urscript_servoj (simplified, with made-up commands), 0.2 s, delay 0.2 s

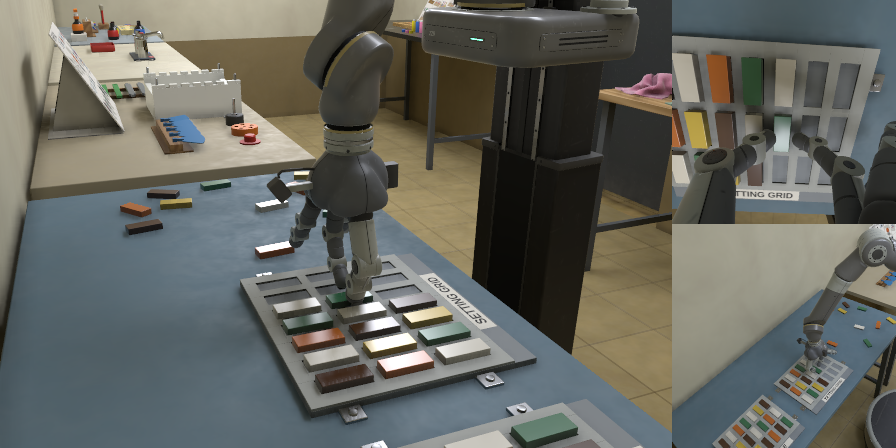R joints -31 54 2 98 -12 33 124, 527 302 41, -1 0 -100, -12 -99 0, 21, tips 0 -23 176, 30 125 157, 0 21 178, -30 125 157. Torso joints 916. Base. Camera 900 965 419, -44 -82 -37, -88 47 0
servoj([-0.5445, 0.9467, 0.0357, 1.7050, -0.2016, 0.5739, 2.1595])
rq_move(220)
set_thumb([0.000, -0.023, 0.176])
set_index([0.030, 0.125, 0.157])
set_middle([0.000, 0.021, 0.178])
set_ring([-0.030, 0.125, 0.157])
set_torso([0.916])
set_base([0.000, 0.000, 0.0000])

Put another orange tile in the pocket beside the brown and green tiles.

servoj([-0.5432, 0.8995, 0.0232, 1.7429, -0.1803, 0.5842, 2.1863])
rq_move(218)
set_thumb([0.000, -0.024, 0.176])
set_index([0.030, 0.124, 0.158])
set_middle([0.000, 0.022, 0.178])
set_base([0.000, 0.000, -0.0004])
